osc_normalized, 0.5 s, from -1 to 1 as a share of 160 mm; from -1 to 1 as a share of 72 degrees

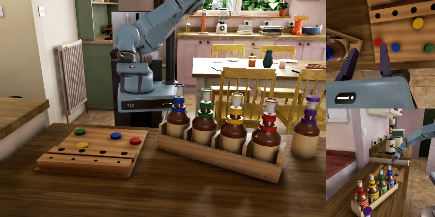R 555 -72 206, 55 -10 -83, -17 -98 1, 46. Base. Camera 1453 -63 464, -93 13 -35, 13 99 1

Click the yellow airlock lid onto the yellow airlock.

[0.033, -0.599, -0.445, 0.002, 0.000, -0.100, -0.28, 0.000, 0.000, 0.000]
